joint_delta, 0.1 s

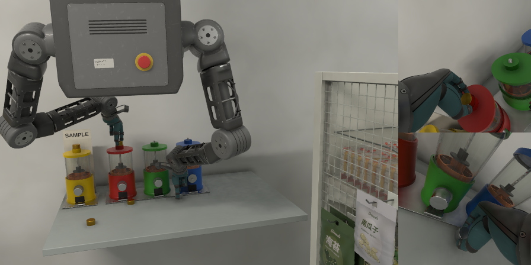R joints -9 15 -28 91 -21 -49 53, 418 -167 21, 0 1 -100, 98 -18 0, 16, tips 15 24 124, 15 67 125, 6 45 63, -10 43 56. L joints 22 27 -48 112 8 -79 47, 498 84 252, 1 0 -100, -99 10 -1, 21, tips 16 -28 124, 25 -66 126, 6 -62 124, -10 -43 56. Torso joints 576. Base. Camera -1067 -79 572, 97 -12 -19, -13 -99 -3

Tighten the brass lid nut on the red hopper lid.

R500501500501501500500485t502520494i503481494r500499500 L503492499497498488505485t498490497i499506499m500503499r500500501 B500500500
